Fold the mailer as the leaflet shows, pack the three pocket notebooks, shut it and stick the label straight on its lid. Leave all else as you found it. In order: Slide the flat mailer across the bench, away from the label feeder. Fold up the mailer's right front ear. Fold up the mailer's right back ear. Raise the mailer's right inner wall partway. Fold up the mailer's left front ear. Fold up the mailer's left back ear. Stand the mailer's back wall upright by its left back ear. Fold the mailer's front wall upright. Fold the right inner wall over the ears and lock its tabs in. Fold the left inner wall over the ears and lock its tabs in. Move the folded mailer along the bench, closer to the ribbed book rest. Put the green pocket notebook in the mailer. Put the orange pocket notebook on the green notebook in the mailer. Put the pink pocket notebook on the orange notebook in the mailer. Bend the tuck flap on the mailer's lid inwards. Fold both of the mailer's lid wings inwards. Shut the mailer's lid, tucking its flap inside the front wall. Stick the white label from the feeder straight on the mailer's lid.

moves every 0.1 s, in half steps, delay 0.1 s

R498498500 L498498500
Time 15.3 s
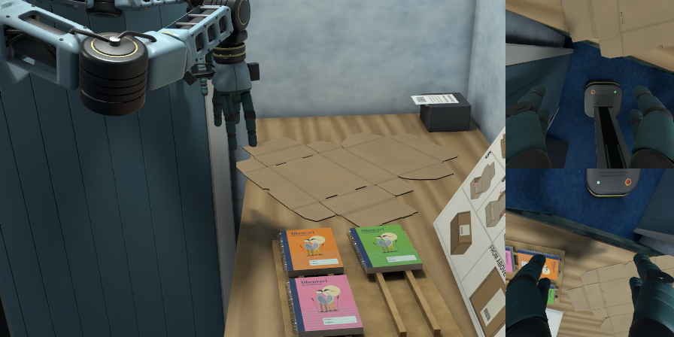C524 R488598521500600500474500597112t519434631i519566631m481566631r481434631e449551455 L469599607500600500526500403112t519566631i519434631m481434631r481566631e404552647

R498494500 L498494500
R498480500e502482502 L498480500e502482498
R498460500e502464502 L498460500e502464498
R496446498e502450502 L498444500e502450498
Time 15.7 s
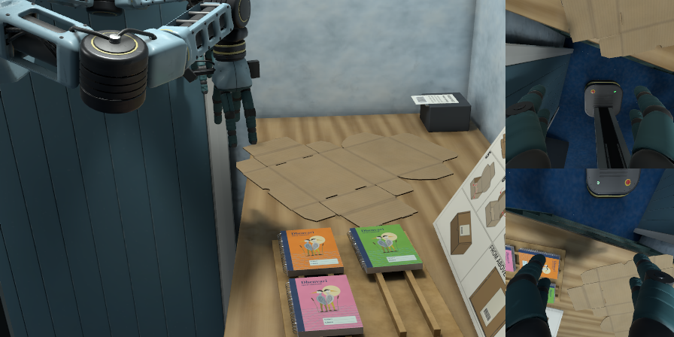C524 R488595521500600500474500597112t519434631i519566631m481566631r481434631e450548455 L469596608500600500526500403112t519566631i519434631m481434631r481566631e404549648

R496440498e502448502 L496440498e504446498
R496444500e502450504 L496446498e502450498
R498458500e500454504 L498458500e502454498
R498478500e500470504 Le500470496
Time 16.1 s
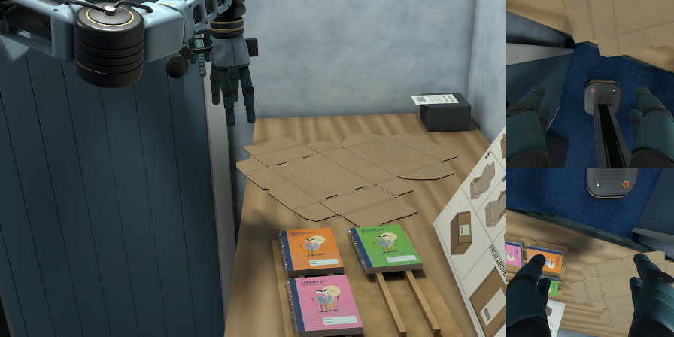C524 R487586521500600500474500597112t519434631i519566631m481566631r481434631e450541455 L469587607500600500526500403112t519566631i519434631m481434631r481566631e404542648

L498492500
hold
R498498500
hold
hold
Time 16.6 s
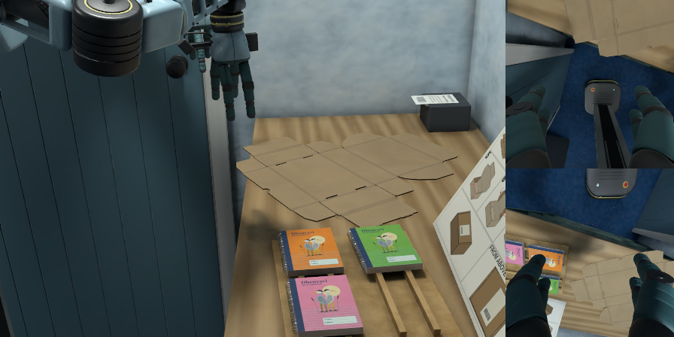C524 R488585521500600500474500597112t519434631i519566631m481566631r481434631e449538455 L469585607500600500526500403112t519566631i519434631m481434631r481566631e404538647

hold
R492500505502496502500
R483506519510488505500
R467514542521478511500e498506500
R448520568535466518500e498508502
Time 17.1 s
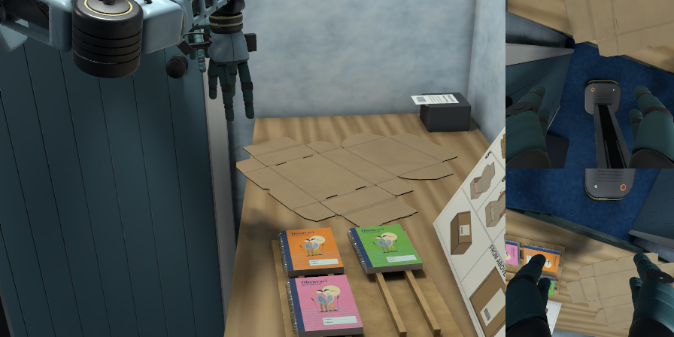C524 R486585523498600504470496595112t519434631i519566631m481566631r481434631e449538455 L469585607500600500526500403112t519566631i519434631m481434631r481566631e404538647

R428520591550456523500e498510504
R407512611566448526500e494516502
R392498628580448527500e492520503
R385478638596454526500e490524501
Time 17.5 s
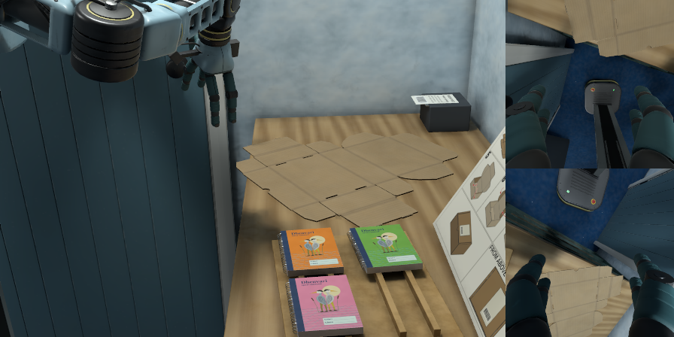C524 R472589541479593531448462577112t519434631i519566631m481566631r481434631e449540455 L469585607500600500526500403112t519566631i519434631m481434631r481566631e404538647

R389456642608466525500e488526501
R409436636614484520500e486528499
R442424624611510515500e484530499
R483430605599536509500e482534499
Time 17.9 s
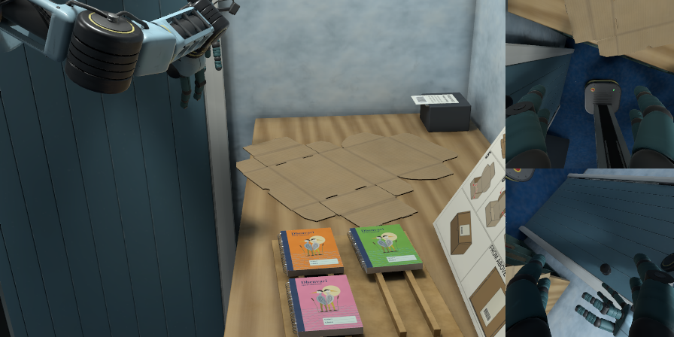C524 R453580567459553574446420526112t519434631i519566631m481566631r481434631e447544456 L469585607500600500526500403112t519566631i519434631m481434631r481566631e404538647

R524458583578562505500e480536497
R558508552548580501500e478536497
R573574519508590499500e474538498
R561638484468588502500e474538500
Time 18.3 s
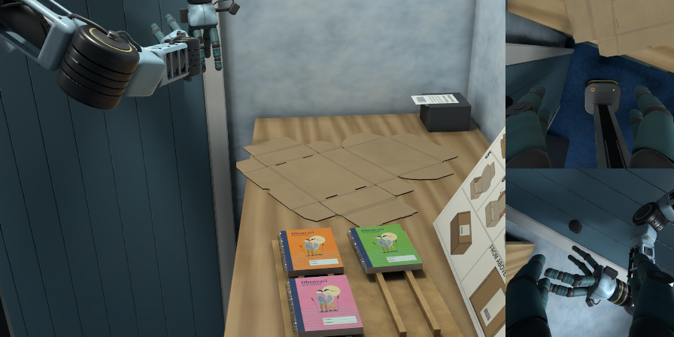C524 R459573582491513599452412508112t519434631i519566631m481566631r481434631e444549456 L469585608500600500526500403112t519566631i519434631m481434631r481566631e404538647

R529680454436574506500e476534504
R488690439415554516500e485528513
R454660441409536524500e496524528
R437610454416526530500e509518545
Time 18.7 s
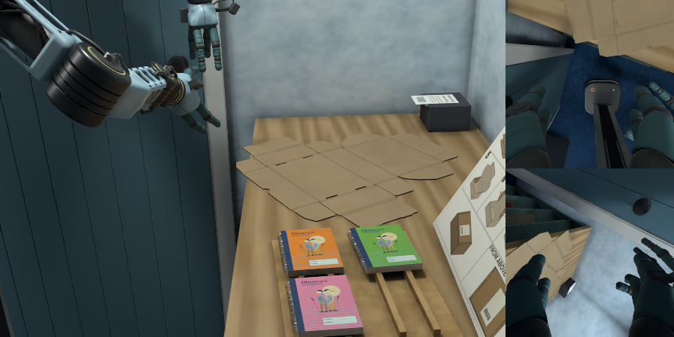C524 R465604575530548582470423556112t519434631i519566631m481566631r481434631e440555456 L469585607500600500526500403112t519566631i519434631m481434631r481566631e404538647

R432564467426520529500e518512557
R432530473434516527500e520506563
R432510471437510522500e520504563
R433498464443506518500
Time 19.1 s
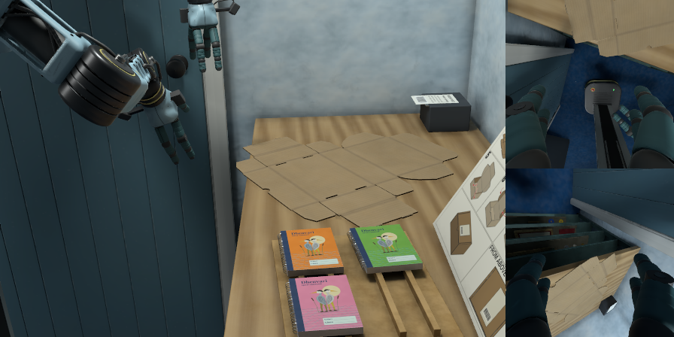C524 R453617568526583549490452587112t519434631i519566631m481566631r481434631e442558464 L469585608500600500526500403112t519566631i519434631m481434631r481566631e404538647

R437492462449502513500
R445488462455500511500
R456486467462498509500
R466486472470498506500
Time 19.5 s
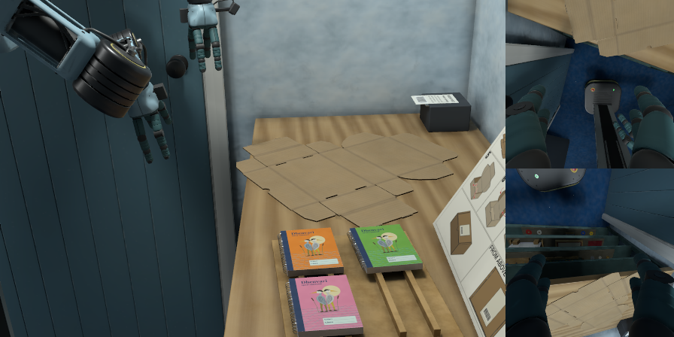C524 R443616561519596521494479598112t519434631i519566631m481566631r481434631e444558473 L469585608500600500526500403112t519566631i519434631m481434631r481566631e404538647

R477488480478498503500
hold
hold
hold
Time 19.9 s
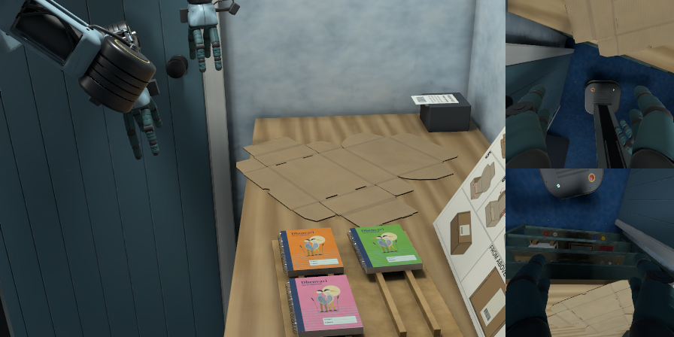C524 R439614558517598510493491599112t519434631i519566631m481566631r481434631e445558477 L469585608500600500526500403112t519566631i519434631m481434631r481566631e404538647

R498498498
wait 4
R498498496
hold
hold
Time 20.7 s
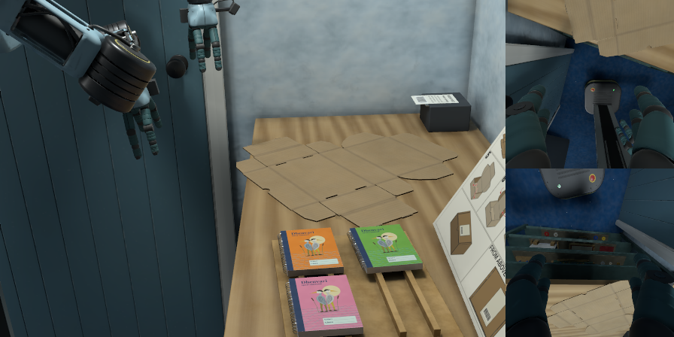C524 R439614557517598510493491599112t519434631i519566631m481566631r481434631e445558477 L469585608500600500526500403112t519566631i519434631m481434631r481566631e404538647

R498500498
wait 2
L498500496
L499504488494500498500
L502514474484502497500
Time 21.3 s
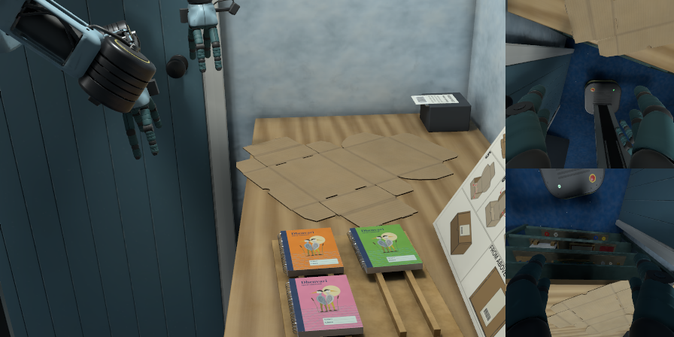C524 R439614557517598510493491599112t519434631i519566631m481566631r481434631e445558477 L469585607500600500526500403112t519566631i519434631m481434631r481566631e404538647

L505524454472504496500
L508530433459504493500e494522494
L512534415447502490500e488528495
L517532403435498486500e482536495
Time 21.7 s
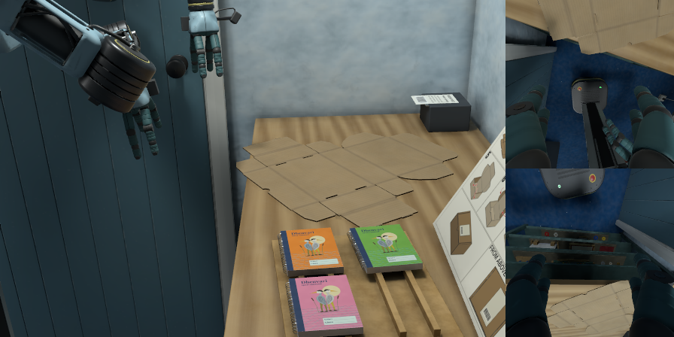C524 R439614557517598510493491599112t519434631i519566631m481566631r481434631e445558477 L470590598502598481523481405112t519566631i519434631m481434631r481566631e403541647

L525526394425490481500e475548492
L533516394418480477500e469554490
L546504403412466474500e463556488
L554482410404450476500e459562485
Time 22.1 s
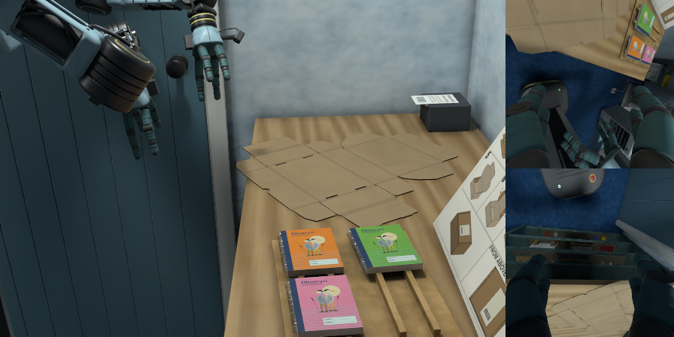C524 R439614557517598510493491599112t519434631i519566631m481566631r481434631e445558477 L476594578515579440525438425112t519566631i519434631m481434631r481566631e399548645

L558450414391432487500e454568477
L559424430378416506500e450574467
L564424470369400525500e443576458
L562458526369388547500e435576452
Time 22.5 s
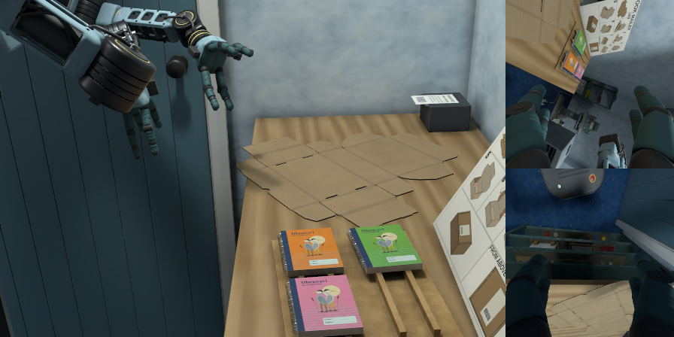C524 R439614557517598510493491599112t519434631i519566631m481566631r481434631e445558477 L487583563550526418540409495112t519566631i519434631m481434631r481566631e392560642

L549522579376380569500e426574447
L523586609386380586500e422568443
L497612610396386593500e434558440
L484586591408396586500e456546439
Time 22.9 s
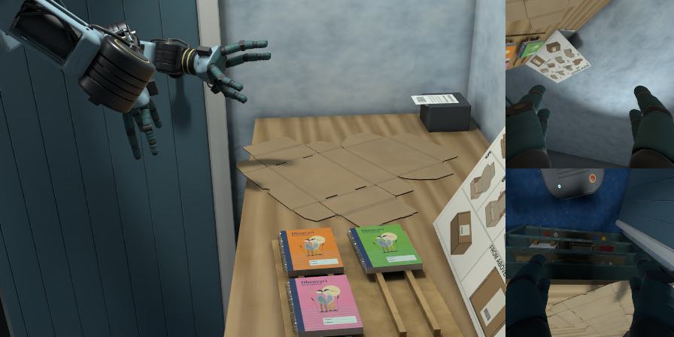C524 R439614557517598510493491599112t519434631i519566631m481566631r481434631e445558477 L497588577592510461540460582112t519566631i519434631m481434631r481566631e380572634

L475552574421406578500e480534439
L467540572443416570500e496528438
L458546585467424568500e506524437
L444556592483434571500e512520435
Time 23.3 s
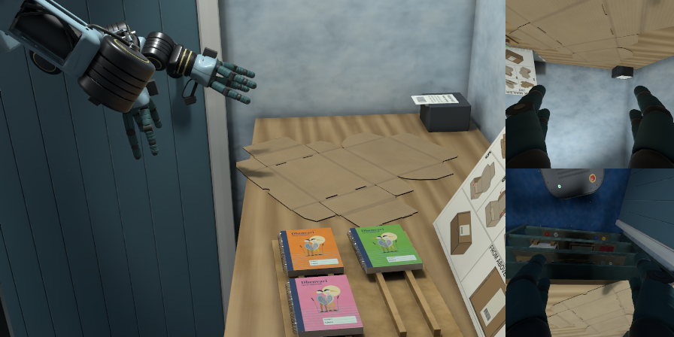C524 R439614557517598510493491599112t519434631i519566631m481566631r481434631e445558477 L492600594588547503491511599112t519566631i519434631m481434631r481566631e374578624

L429560583487444573500e514516437
L416558562487456571500e512512441
L409552540485466567500e510510447
L411544522482474559500e511506453
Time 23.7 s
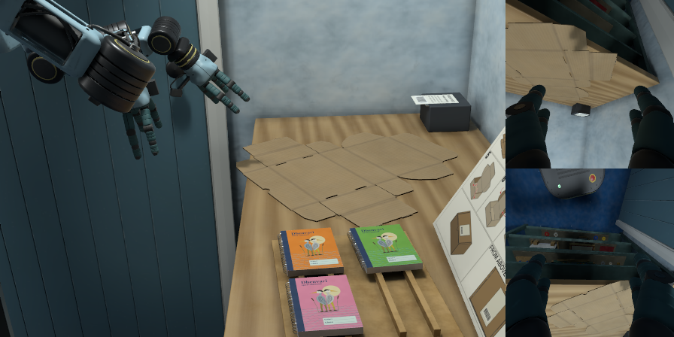C524 R439614557517598510493491599112t519434631i519566631m481566631r481434631e445558477 L479611608556580521456507589112t519566631i519434631m481434631r481566631e375582614

L418534508481480551500e509504459
L434524500485486541500e510502469
L450514497488490531500e508500477
L468508496493494520500e509500485
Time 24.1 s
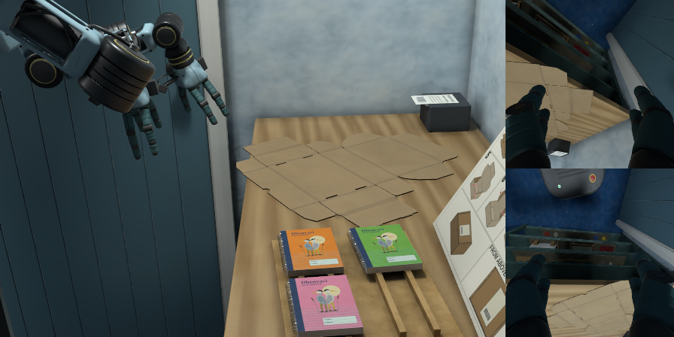C524 R439614557517598510493491599112t519434631i519566631m481566631r481434631e445558477 L465617610528595517445502583112t519566631i519434631m481434631r481566631e375583606

hold
hold
hold
L498498500
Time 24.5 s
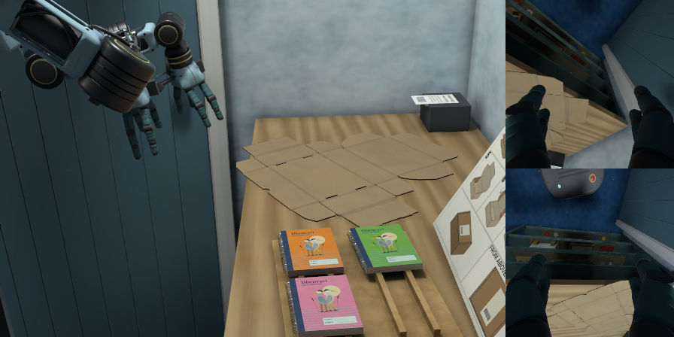C524 R439614557517598510493491599112t519434631i519566631m481566631r481434631e445558477 L462618610521597515443500582112t519566631i519434631m481434631r481566631e376583605

hold
hold
hold
hold
L496498498
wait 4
B506498498
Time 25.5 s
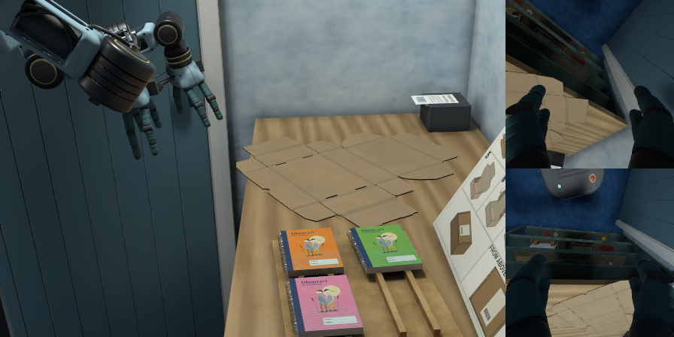C524 R439614557517598510493491599112t519434631i519566631m481566631r481434631e445558477 L462618610521597515443500582112t519566631i519434631m481434631r481566631e376583605

B515496495
B526493491
B535490488
B543487486
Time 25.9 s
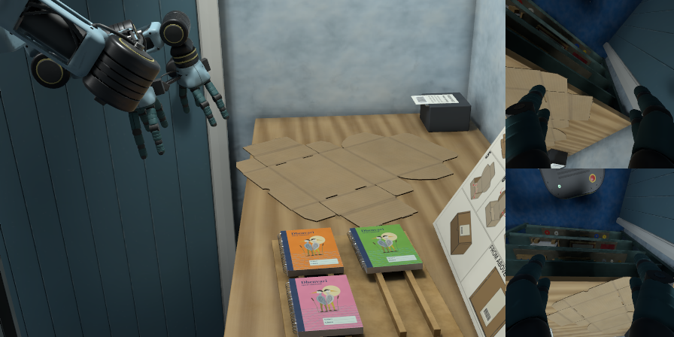C524 R444613556517598510494491599112t519434631i519566631m481566631r481434631e451558476 L468618608522596515444500583112t519566631i519434631m481434631r481566631e383583604

B548486484
B551485483
L498498498 B552484482
B551485483
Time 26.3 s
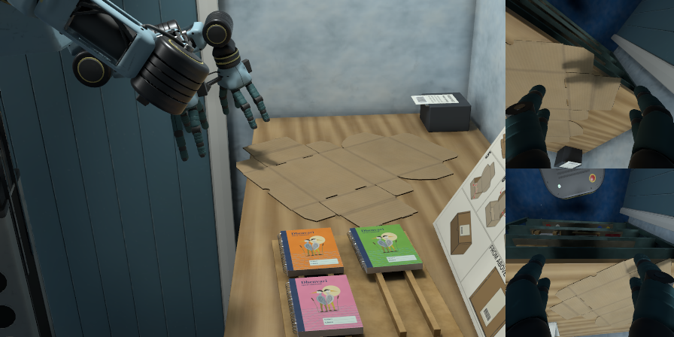C524 R468614551517598509499491600112t519434631i519566631m481566631r481434631e469558471 L494618602522597514448500586112t519566631i519434631m481434631r481566631e408583602

B547486484
B541488486
R494498500 B534490488
B525493491
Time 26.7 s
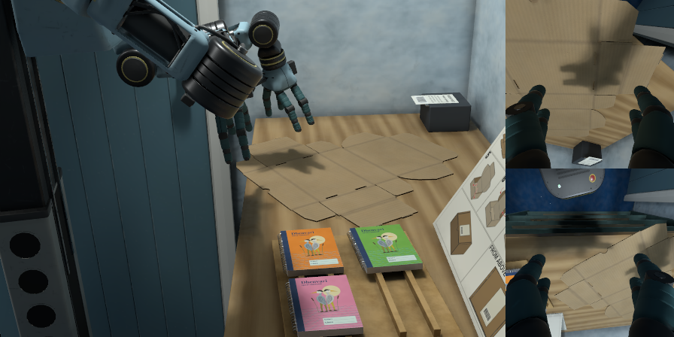C524 R490614545517598508504491600112t519434631i519566631m481566631r481434631e487558465 L519618594522597513453499588112t519566631i519434631m481434631r481566631e432583599

B515496495
hold
hold
hold
